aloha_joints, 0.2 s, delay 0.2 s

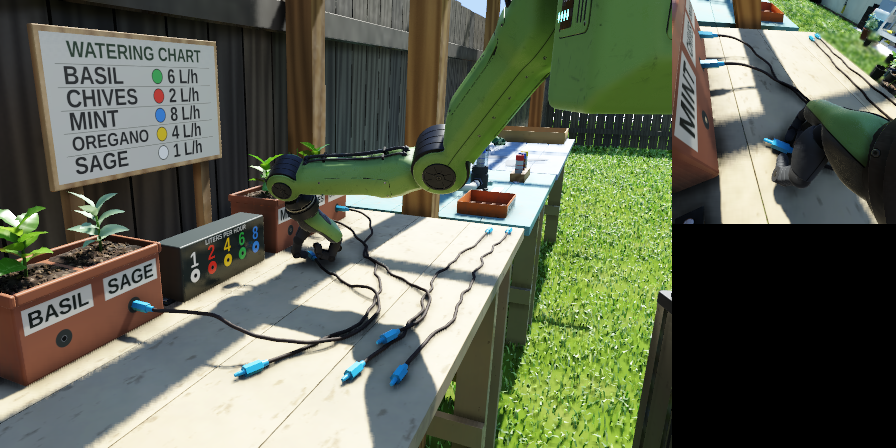R joints 20 32 62 -97 147, 430 -531 0, 28 -22 -93, -89 -42 -17, 12, tips 17 27 106, 17 66 108, 6 43 75, -10 40 66. Torso joints 814. Base. Camera 308 523 370, 7 -96 -26, -100 -7 0
[0.341, 0.552, 1.079, -1.691, 2.569, 0.13, 0.017, 0.027, 0.106, 0.017, 0.066, 0.108, 0.006, 0.043, 0.075, -0.010, 0.040, 0.066, 0.814, 0.000, 0.000, 0.000]

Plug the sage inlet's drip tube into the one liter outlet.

[0.353, 0.545, 1.039, -1.661, 2.569, 0.06, 0.017, 0.032, 0.106, 0.018, 0.060, 0.108, 0.006, 0.044, 0.075, -0.010, 0.040, 0.067, 0.814, 0.000, 0.000, 0.000]
